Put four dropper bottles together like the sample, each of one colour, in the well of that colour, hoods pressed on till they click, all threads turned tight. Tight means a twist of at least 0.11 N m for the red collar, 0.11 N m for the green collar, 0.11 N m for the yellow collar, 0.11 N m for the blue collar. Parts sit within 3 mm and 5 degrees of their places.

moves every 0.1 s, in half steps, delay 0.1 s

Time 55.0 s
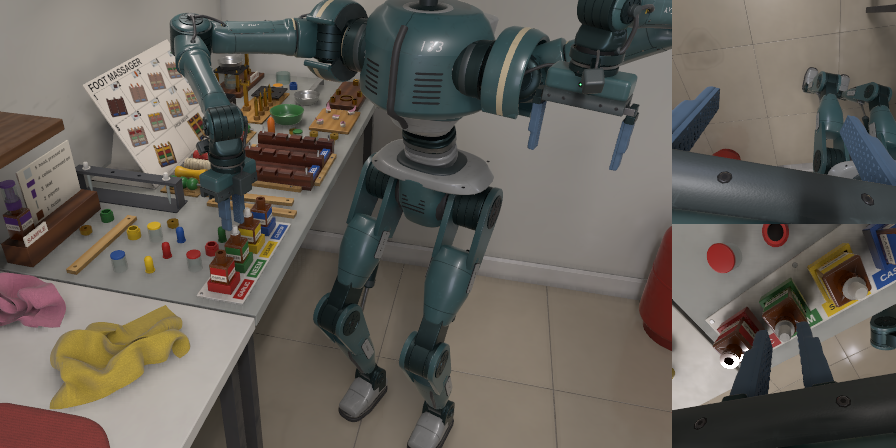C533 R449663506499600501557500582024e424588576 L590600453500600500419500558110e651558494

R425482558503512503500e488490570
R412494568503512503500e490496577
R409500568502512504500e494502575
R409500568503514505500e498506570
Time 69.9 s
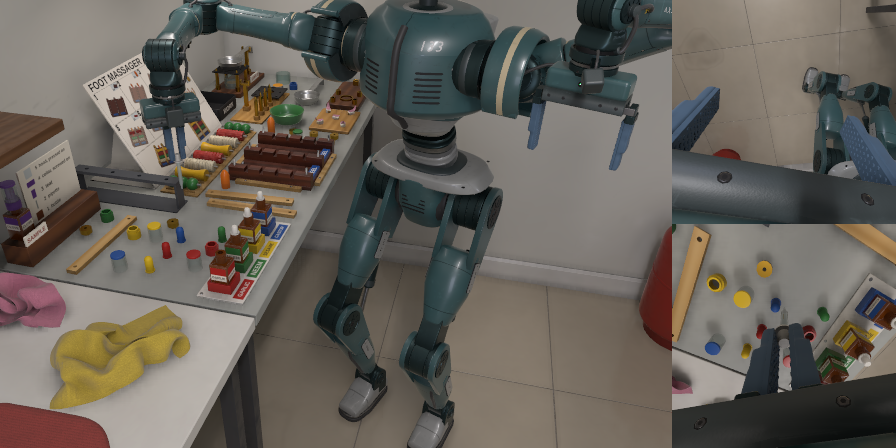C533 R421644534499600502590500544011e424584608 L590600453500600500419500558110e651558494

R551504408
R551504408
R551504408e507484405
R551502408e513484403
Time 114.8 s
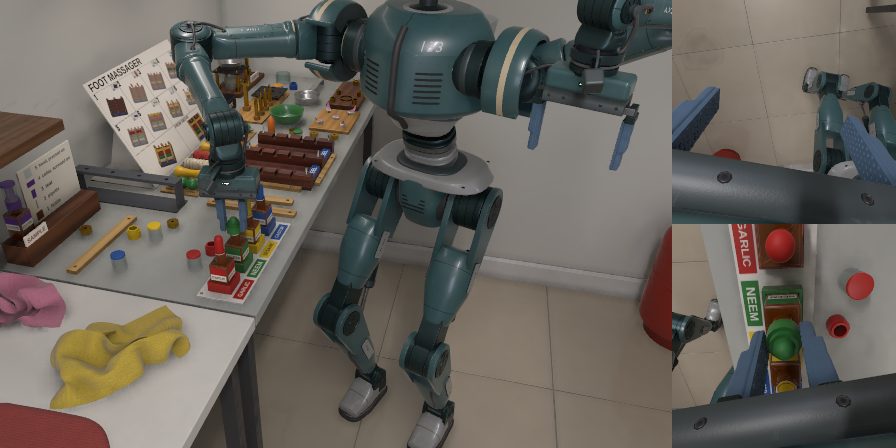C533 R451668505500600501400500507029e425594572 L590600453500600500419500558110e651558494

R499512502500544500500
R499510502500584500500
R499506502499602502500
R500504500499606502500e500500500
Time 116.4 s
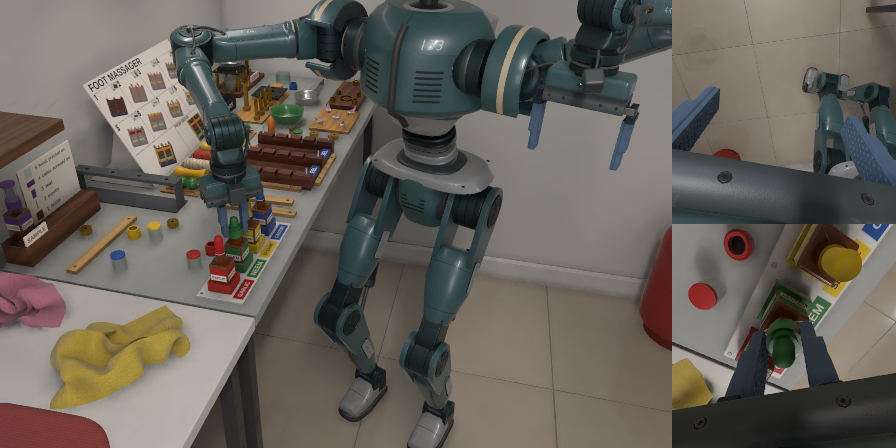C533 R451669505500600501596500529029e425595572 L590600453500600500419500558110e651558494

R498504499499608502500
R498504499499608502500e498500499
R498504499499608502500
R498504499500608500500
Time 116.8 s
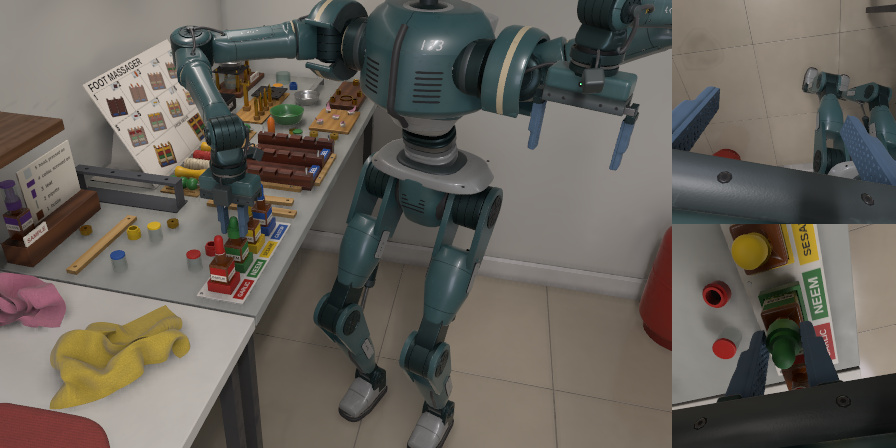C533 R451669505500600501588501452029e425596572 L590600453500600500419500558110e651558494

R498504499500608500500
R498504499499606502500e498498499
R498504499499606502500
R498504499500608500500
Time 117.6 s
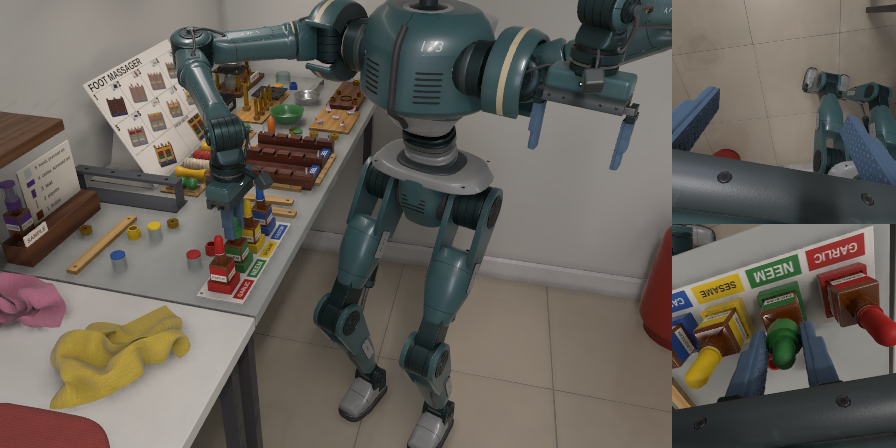C533 R451670505499600501451501413029e425596572 L590600453500600500419500558110e651558494

R498504499498564499500
hold
R498504499499504502500
hold
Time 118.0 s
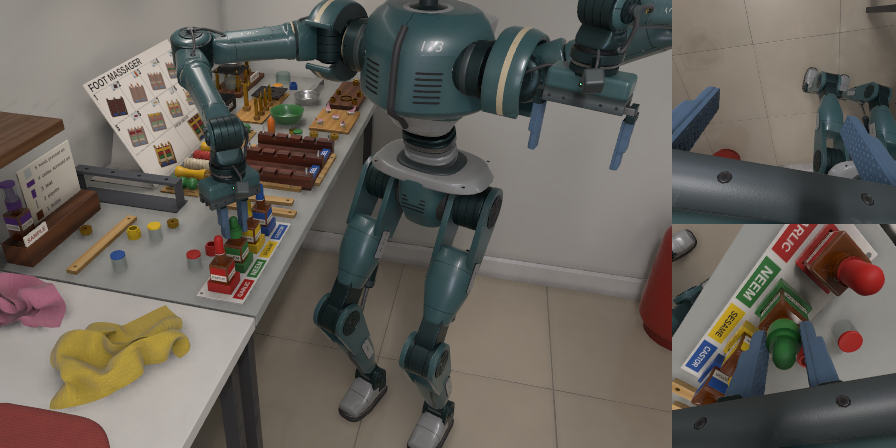C533 R451670505500600501422501437029e425597572 L590600453500600500419500558110e651558494

R498504499500500500500
hold
hold
R500500500
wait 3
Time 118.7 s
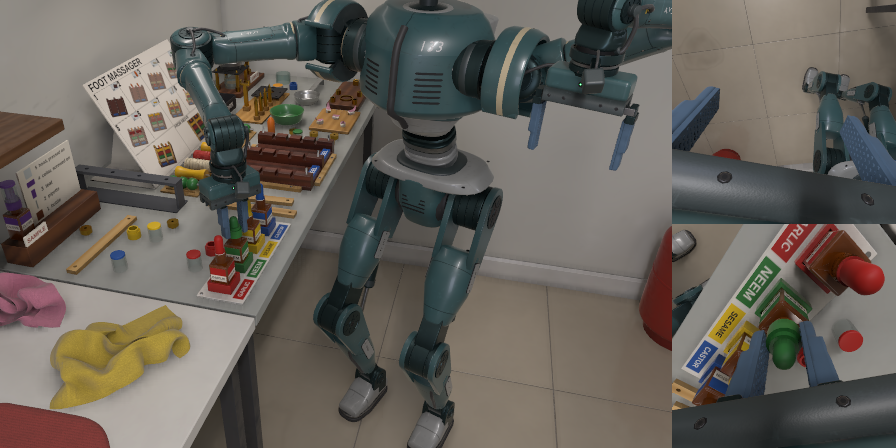C533 R451670505500600501422501437029e425597572 L590600453500600500419500558110e651558494

R498500499500500500510
R498500499500500500508
hold
hold
R502500501500496500500
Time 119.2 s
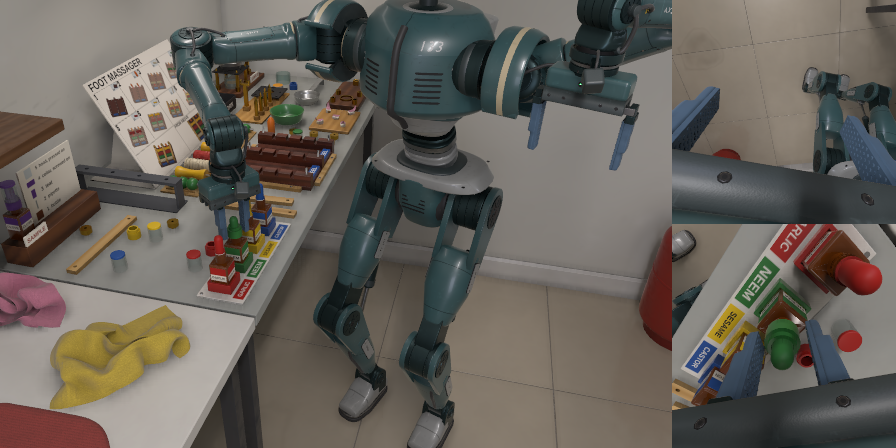C533 R451670505500600501422501437039e425597572 L590600453500600500419500558110e651558494

R500502500500462500500
R498502499500420500500
R500502500500396500500
R500500500500388500500
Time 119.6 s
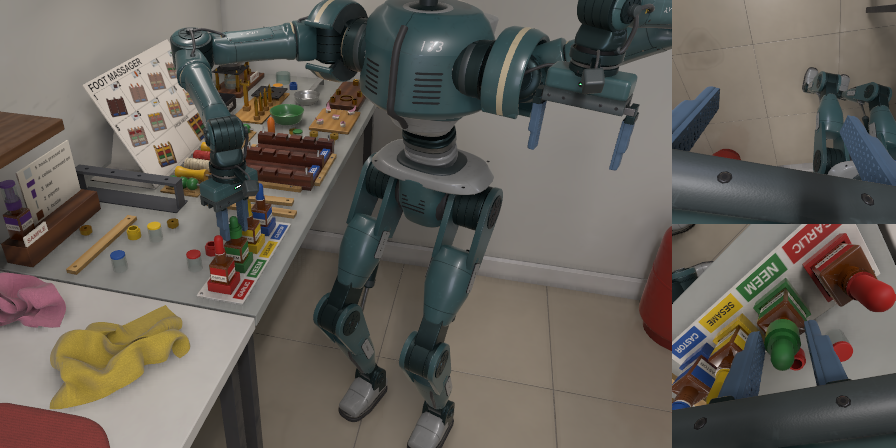C533 R451670505500600501452501412037e425597572 L590600453500600500419500558110e651558494

R500500500500386500500e501494496
R500500500500388500500
R500500500500388500500
R500500500500388500500
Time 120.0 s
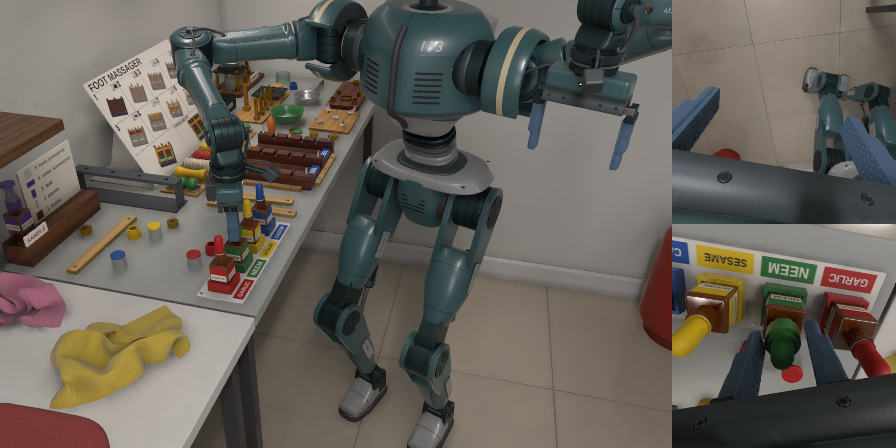C533 R451670505499600501533501406037e425596572 L590600453500600500419500558110e651558494

R500500500500388500500
R500500500500388500500e500496497
R500500500500388500500
R500500500500388500500
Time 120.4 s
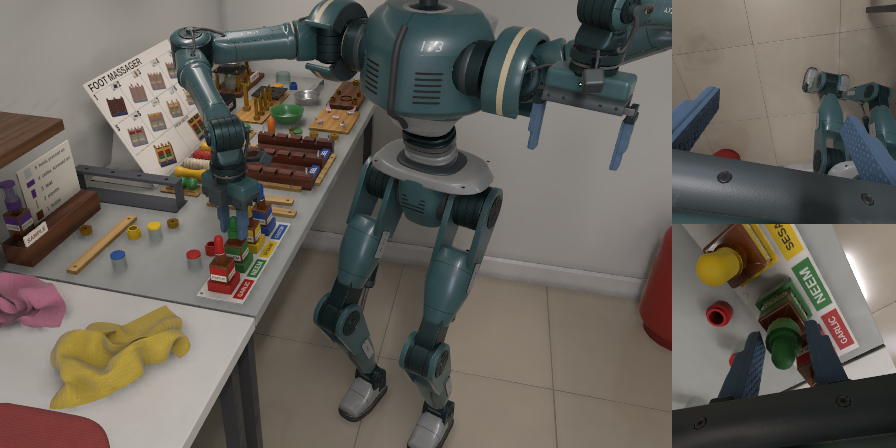C533 R451670505499600501592501461037e425596572 L590600453500600500419500558110e651558494

R500500500501388498500
R500500500501388498500e500496497
R500500500500388500500
R500498500500388500500
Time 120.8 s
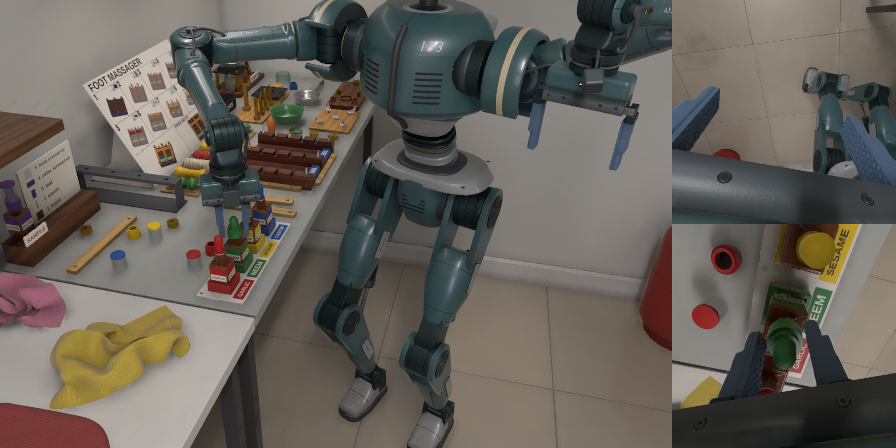C533 R451670505500600501591500542037e425596572 L590600453500600500419500558110e651558494

R500500500500388500500
R500500500500388500500e499496502
R502500501500388500500
R500498500500388500500
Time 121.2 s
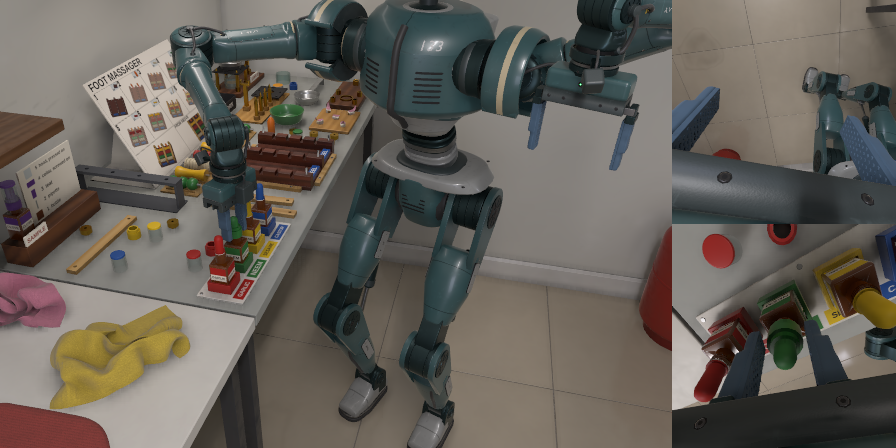C533 R451670505499600501530500595037e425595572 L590600453500600500419500558110e651558494

R500500500501388498500
R500500500500392500500e501494498 Le499500502
R500500500500426500500
R500498500500470500500
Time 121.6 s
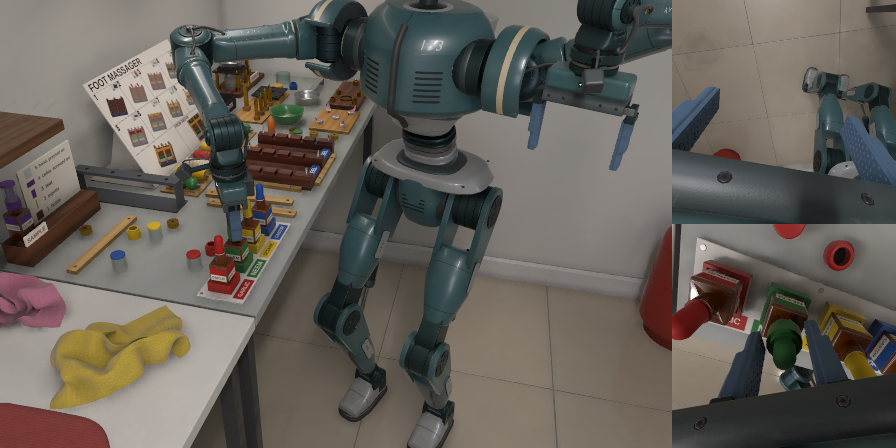C533 R451670505500600500453499588037e425595572 L590600453500600500419500558110e651558494

hold
R500502500500500500488
hold
hold
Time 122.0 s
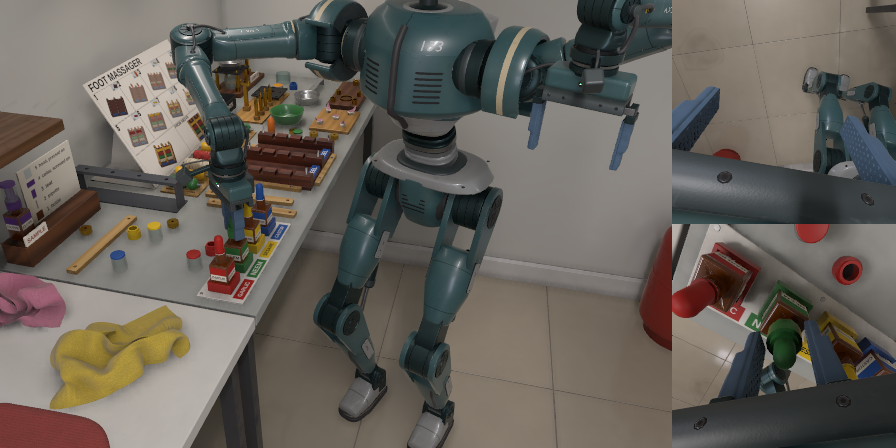C533 R451670505500600501448499585030e425595572 L590600453500600500419500558110e651558494

hold
R500500500500504500500
R500500500500538500495
R500500500500582500500
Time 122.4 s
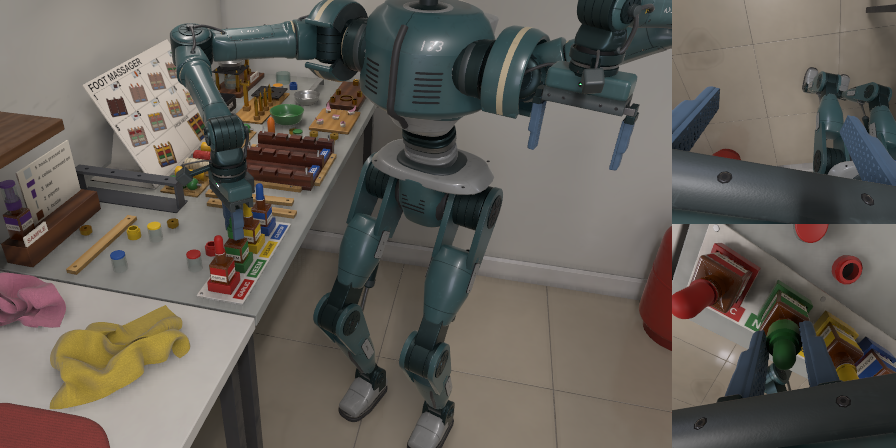C533 R451670505500600501458499591029e425595572 L590600453500600500419500558110e651558494

R500500500500606500500
R500500500500610500500
R500500500500612500500e503494500
R500500500500612500500
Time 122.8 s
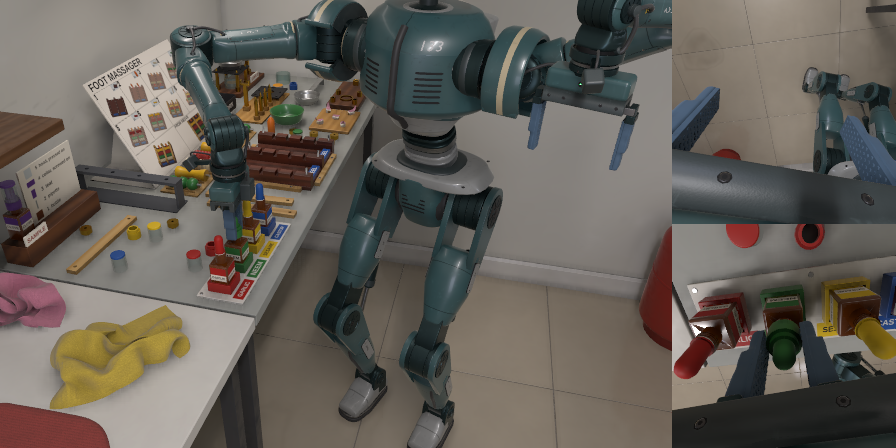C533 R451670505500600501536499593029e425595572 L590600453500600500419500558110e651558494

R498500499500612500500
R498500499499612502500
R500500500499612502500
R500500500499612502500
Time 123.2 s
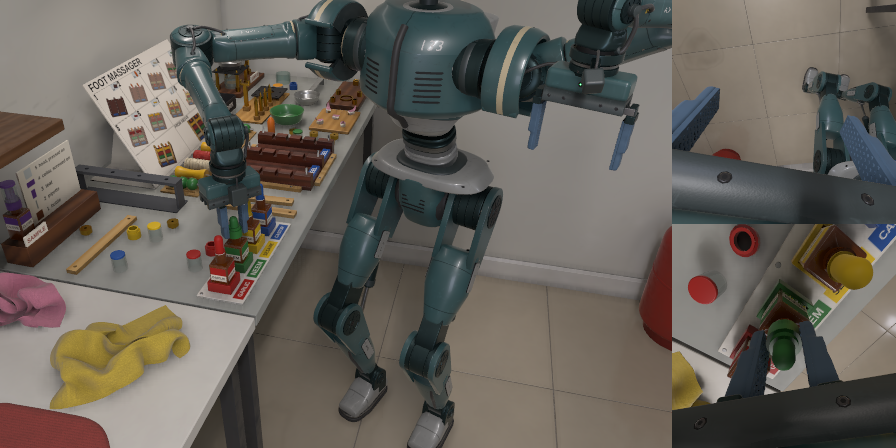C533 R451670505500600501593500536029e425596572 L590600453500600500419500558110e651558494

R498500499500612500500e500500497
R498500499500612500500
R498500499499614502500
R500500500499614502500
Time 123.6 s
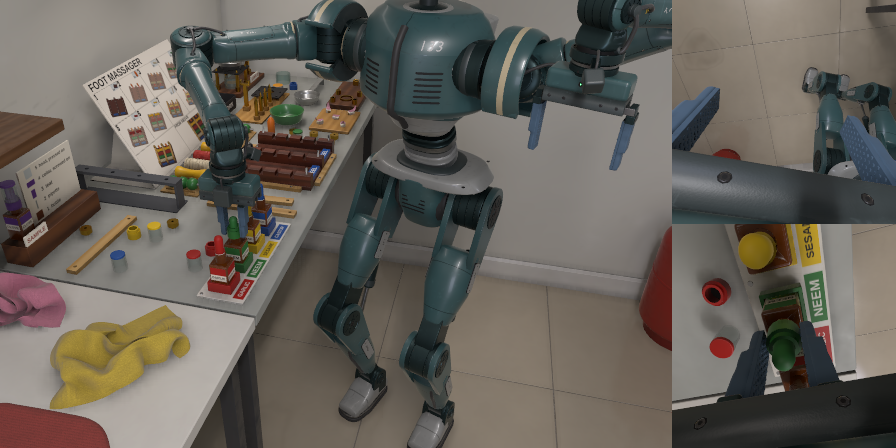C533 R451670505500600501589501455029e425596572 L590600453500600500419500558110e651558494

R500500500499612502500e498496499
R500500500500612500500
R498500499502612501500
R498500499502612501500
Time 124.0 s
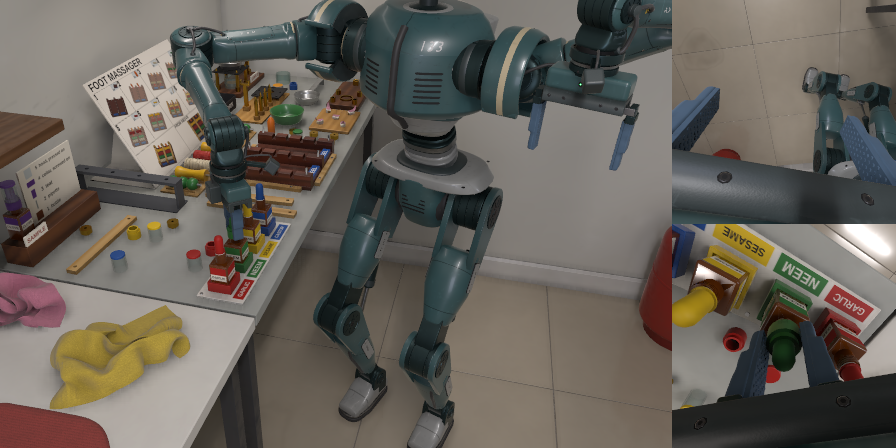C533 R451670505500600501527501404029e425596572 L590600453500600500419500558110e651558494

R500500500499612502500
R500500500499612502500e499496502
R500500500500612500500
R500500500500610500500
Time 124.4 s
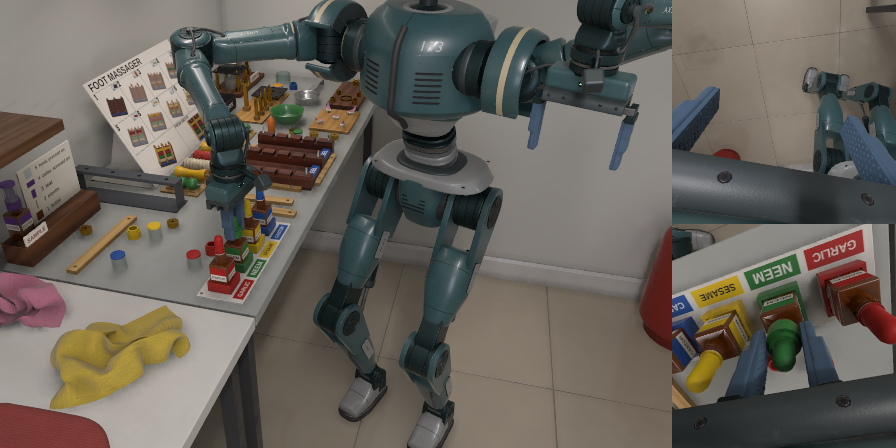C533 R451670505500600501447501415029e425596572 L590600453500600500419500558110e651558494

R500500500499576502500
hold
R498500499500506500500
hold
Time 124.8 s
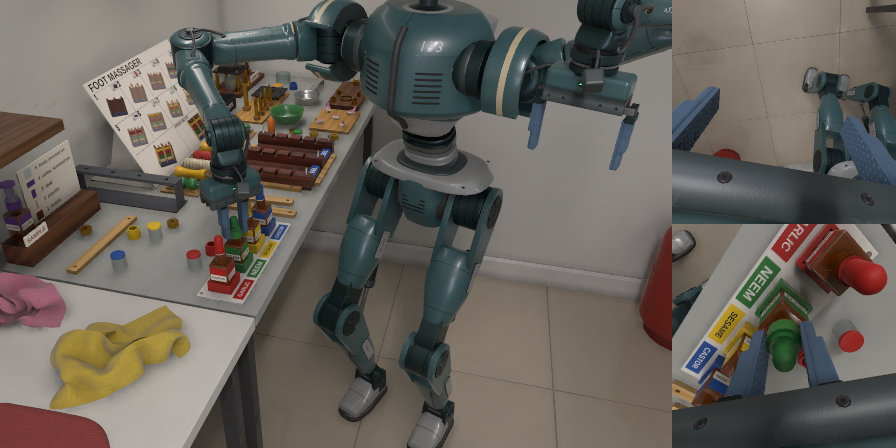C533 R451670505500600501422501438029e425597573 L590600453500600500419500558110e651558494

hold
R500500500499500502510
R500500500499500502508
hold
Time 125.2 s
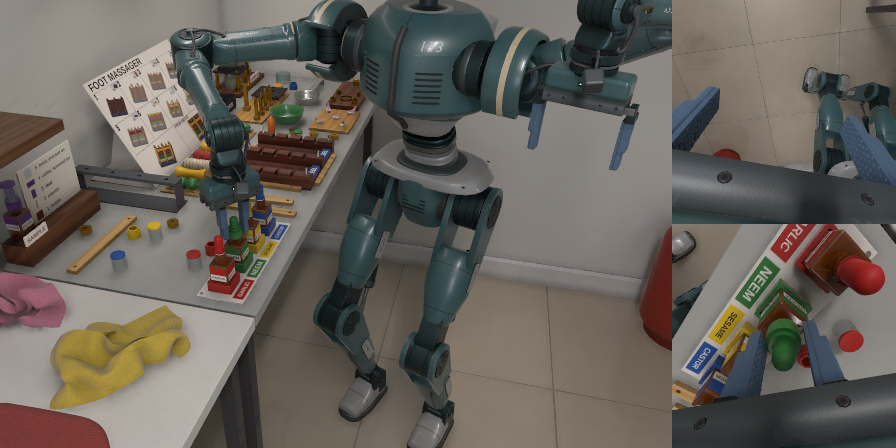C533 R451670505500600501422500438039e425597573 L590600453500600500419500558110e651558494

hold
R500500500500496500500
R500500500500462500500
R500500500501418498500
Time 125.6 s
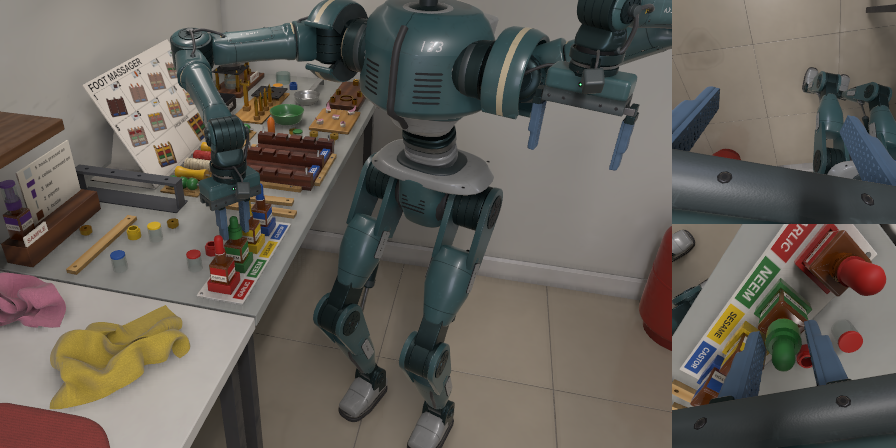C533 R451670505499600501429500429037e425597573 L590600453500600500419500558110e651558494

R500500500501394498500
R500500500500390500500e500490497
R500500500500388500500
R500500500500388500500
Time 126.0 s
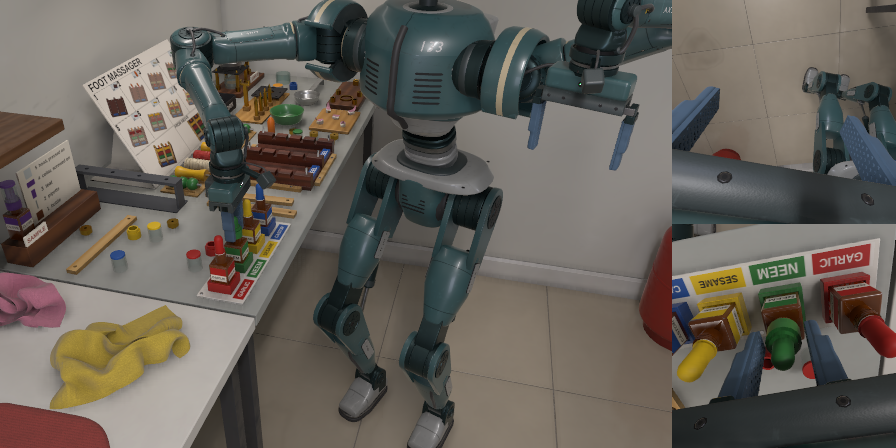C533 R451670505500600501502501400037e425596572 L590600453500600500419500558110e651558494

R500500500500388500500
R500500500500388500500
R500500500500388500500
R500500500500388500500e499496502
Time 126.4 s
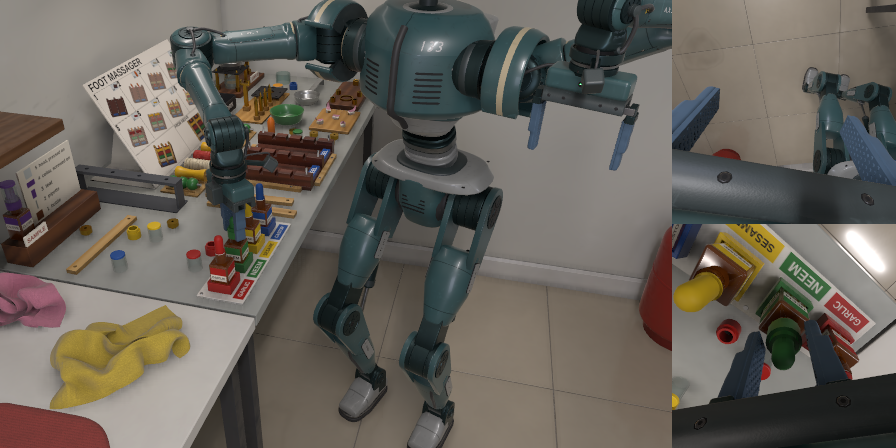C533 R451670505499600501575501434037e425596572 L590600453500600500419500558110e651558494

R500500500500388500500
R500500500501386498500
R500500500501386498500
R500500500500388500500e500496497
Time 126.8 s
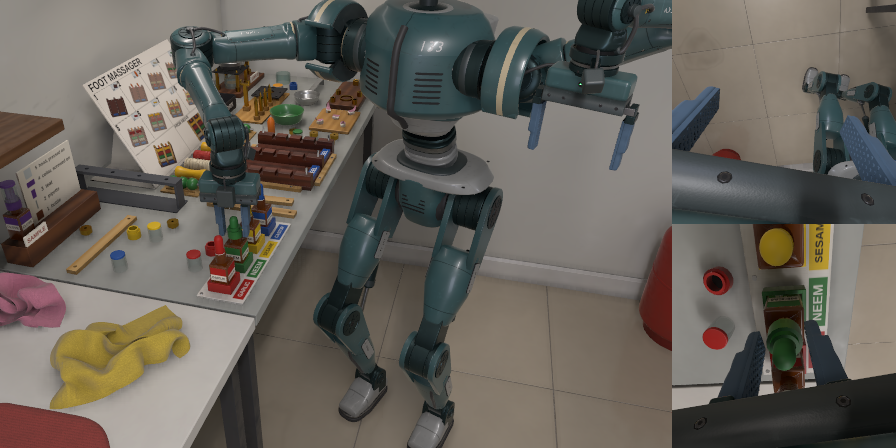C533 R451670505500600501599500512037e425596572 L590600453500600500419500558110e651558494

R500500500500388500500
R500500500500388500500
R500500500500388500500
R500500500501388498500e498496499
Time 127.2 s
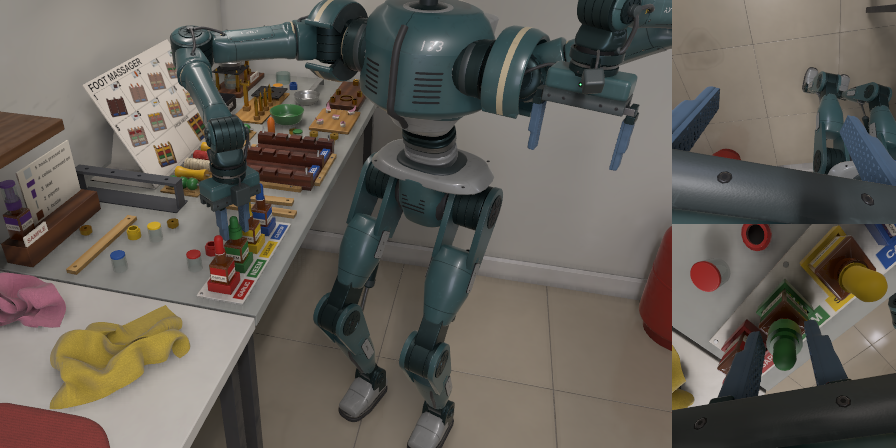C533 R451670505499600501558500582037e425596572 L590600453500600500419500558110e651558494

R500500500501388498500
R500500500500388500500
R500500500500388500500
R500500500500392500500e498496499
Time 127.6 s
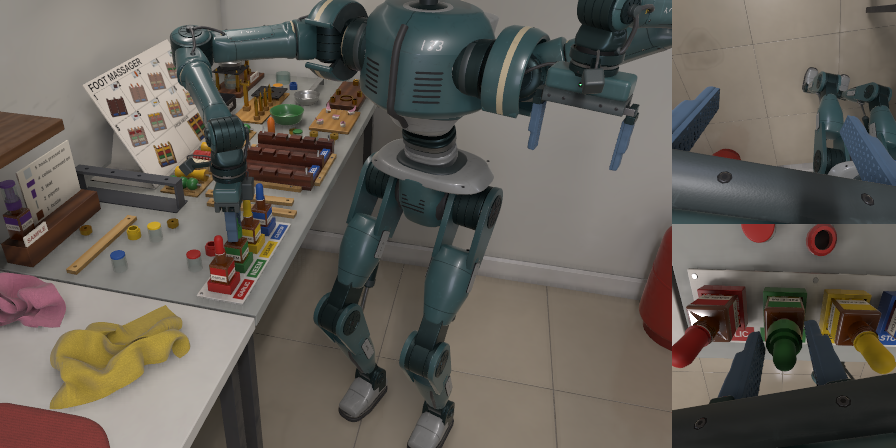C533 R451670505499600501479499598037e425596572 L590600453500600500419500558110e651558494

R500500500500426500500
R500498500500468500500
R500500500
R500500500500500500488
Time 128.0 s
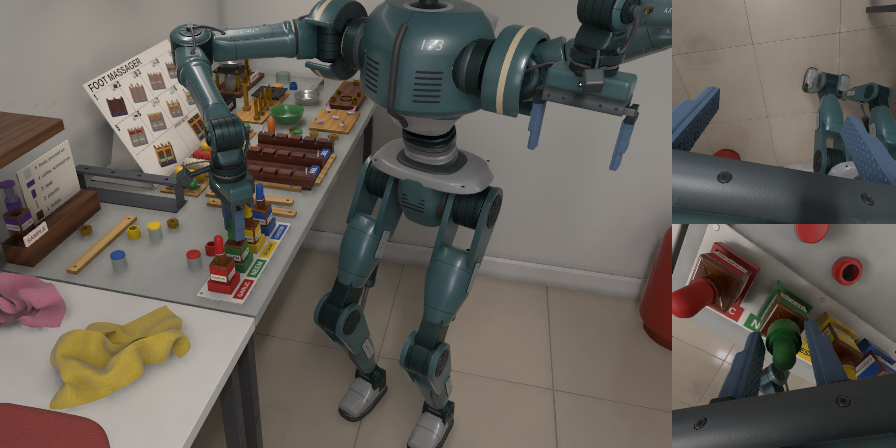C533 R451670505499600501447499585037e425595572 L590600453500600500419500558110e651558494

hold
hold
hold
R500500500500504500500
R500500500500538500495
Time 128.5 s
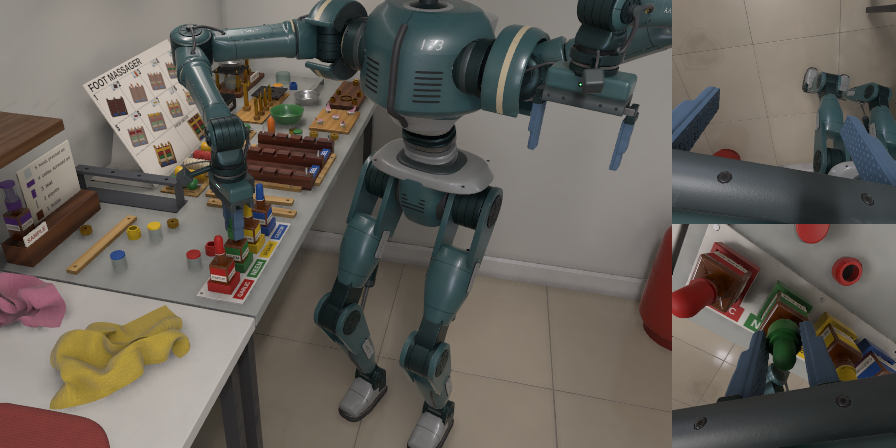C533 R451670505499600501448499585029e425595572 L590600453500600500419500558110e651558494

R500500500500582500500
R500500500500606500500e498500499
R498500499500612500500
R498500499500612500500
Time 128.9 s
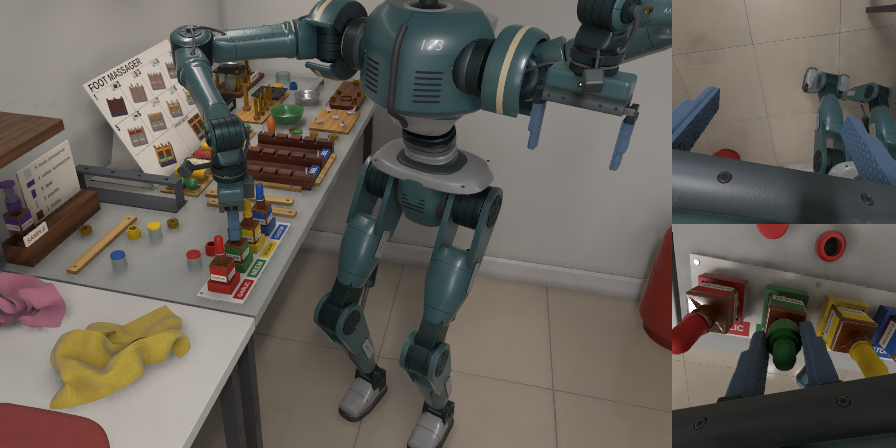C533 R451670505500600501505499600029e425595572 L590600453500600500419500558110e651558494

R498500499499612502500e499500502
R500500500499612502500
R500500500499612502500
R500500500499612502500e499498502
